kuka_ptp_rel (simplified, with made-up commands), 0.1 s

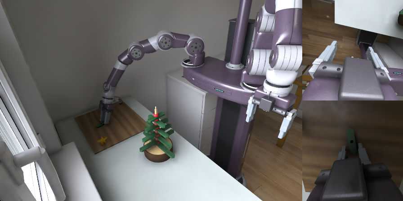R joints 33 77 17 52 41 23 -80, 559 -443 809, 37 6 -93, 19 -98 1, 35. L joints 36 -10 33 116 0 41 -35, 282 346 1117, 0 0 -100, 0 -100 0, 94. Torso joints 807. Base. Camera 842 544 1529, -47 -71 -52, -81 58 -6

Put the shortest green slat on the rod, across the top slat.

R: PTP_REL {A1 0.03, A2 0.10, A3 0.02, A4 -0.10, A5 0.04, A6 0.00, A7 -0.07}
